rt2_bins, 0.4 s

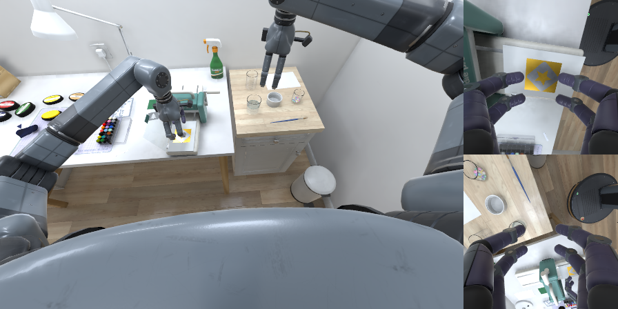R 650 -200 1178, 0 0 -100, -94 34 0, 54, tips 22 -37 176, 22 36 176, -22 36 176, -22 -37 176. L 580 199 991, 0 0 -100, -100 -7 0, 56, tips 22 38 162, 22 -38 162, -22 -38 162, -22 38 162. Camera 115 -5 1561, 48 -4 -88, -8 -100 0

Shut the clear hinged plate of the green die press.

0 128 128 128 128 128 128 163 128 128 128 128 128 128 128 128 128 128 128 128 128 130 166 128 129 183 161 128 128 128 128 128 128 128 128 128 128 128 128
